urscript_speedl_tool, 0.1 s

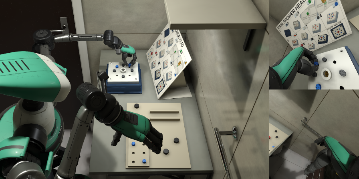R 8 669 491, 0 100 0, 100 0 1, 96, tips 15 -12 123, 21 106 124, 4 106 125, -13 107 122, -28 104 102. L -22 1050 1316, 1 100 1, -93 2 -37, 8, tips 15 -35 124, 24 -58 125, 6 -58 125, -10 -43 56, -22 -42 51. Base. Camera 1154, 1 69 72, 100 -1 0

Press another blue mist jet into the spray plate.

speedl(in_tool([0.000, 0.000, 0.000, 0.00, 0.00, 0.00]), a=5) # right
rq_move(0) # right
set_thumb([0.000, 0.000, 0.000]) # right
set_index([0.000, 0.000, 0.000]) # right
set_middle([0.000, 0.000, 0.000]) # right
set_ring([0.000, 0.000, 0.000]) # right
set_little([0.000, 0.000, 0.000]) # right
speedl(in_tool([-0.001, 0.000, 0.023, 0.00, 0.00, 0.00]), a=5) # left
rq_move(255) # left
set_thumb([0.000, 0.000, 0.000]) # left
set_index([0.000, 0.000, 0.000]) # left
set_middle([0.000, 0.000, 0.000]) # left
set_ring([0.000, 0.000, 0.000]) # left
set_little([0.000, 0.000, 0.000]) # left
set_base([0.000, 0.000, 0.00])
